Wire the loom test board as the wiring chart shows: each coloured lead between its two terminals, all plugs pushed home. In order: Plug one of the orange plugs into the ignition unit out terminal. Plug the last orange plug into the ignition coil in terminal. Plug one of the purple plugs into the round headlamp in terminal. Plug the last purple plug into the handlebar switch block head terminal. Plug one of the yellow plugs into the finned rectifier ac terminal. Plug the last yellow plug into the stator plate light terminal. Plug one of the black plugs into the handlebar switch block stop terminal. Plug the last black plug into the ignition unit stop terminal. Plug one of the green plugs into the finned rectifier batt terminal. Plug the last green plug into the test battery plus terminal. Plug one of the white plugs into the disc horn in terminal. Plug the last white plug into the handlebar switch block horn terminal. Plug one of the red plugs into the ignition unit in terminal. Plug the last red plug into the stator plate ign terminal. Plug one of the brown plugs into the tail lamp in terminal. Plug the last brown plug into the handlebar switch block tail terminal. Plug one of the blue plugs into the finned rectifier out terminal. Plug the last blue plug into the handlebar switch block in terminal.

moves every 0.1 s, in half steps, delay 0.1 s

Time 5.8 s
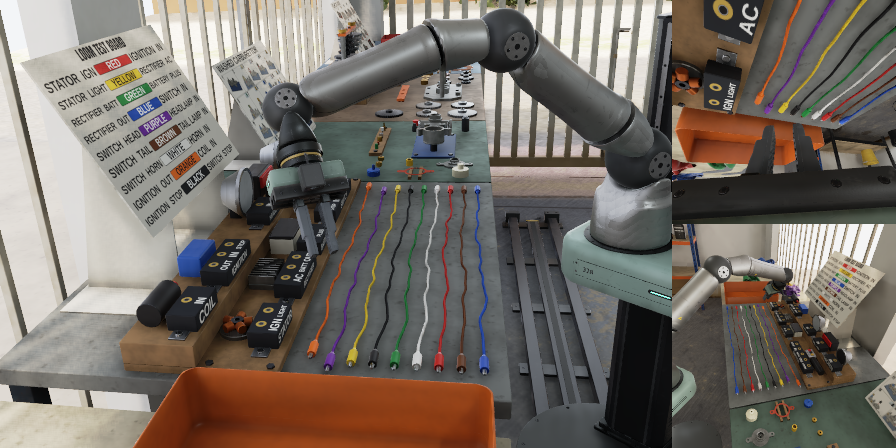C523 R487607468516577438597500525019e563540527

R489536471488534499500
R490538473488532499500
R492540477490530501500
R494536481492526501500
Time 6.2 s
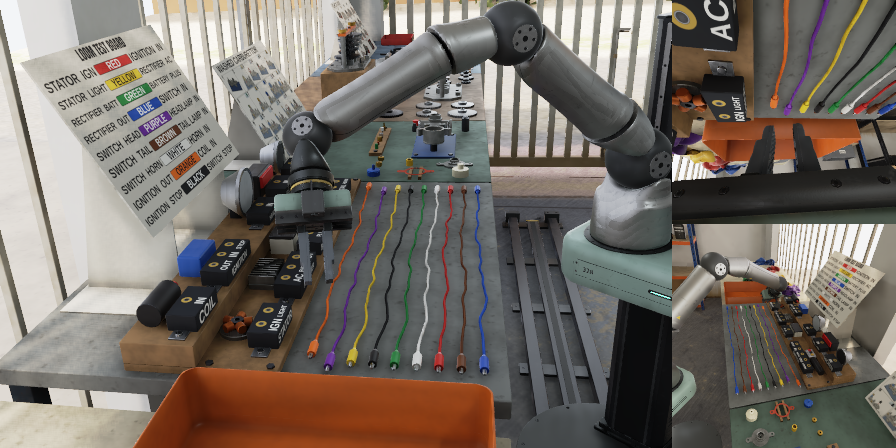C523 R485615462501571429600500501019e565538527

R495534486494520501500
R497532490494516501500
R499526492496512500500
R498514496498506500500
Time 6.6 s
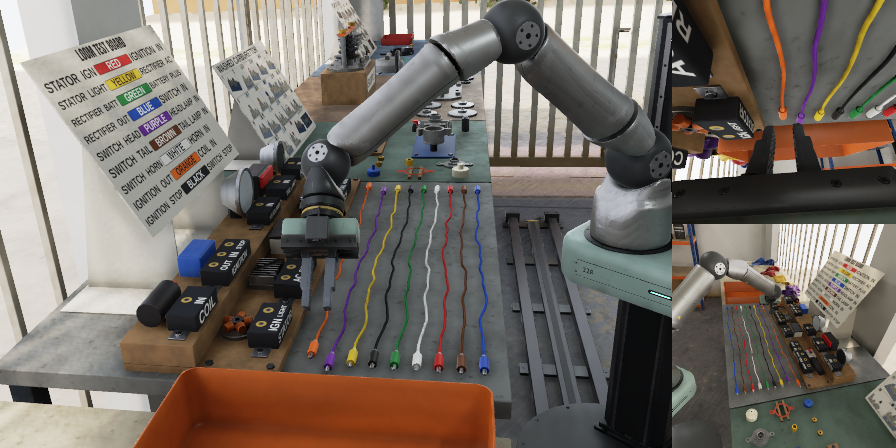C523 R484622459489567427599500486019e565538527

hold
hold
hold
R497508484
